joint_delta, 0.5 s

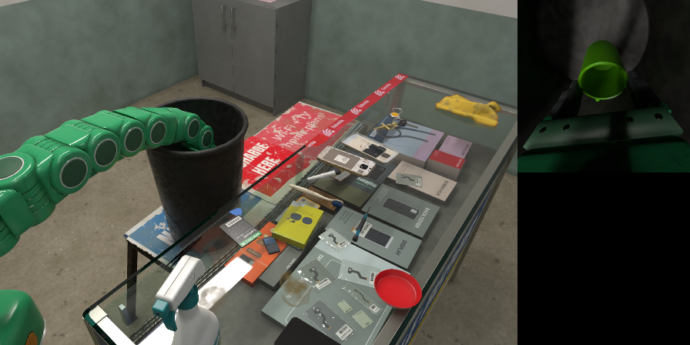R joints -55 28 0 8 -2 24 167, 494 626 636, -6 -15 -99, 94 -34 0, 78. Camera 591 -376 1577, 7 78 -62, 100 -9 0

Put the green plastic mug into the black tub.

R500502500499500499500494
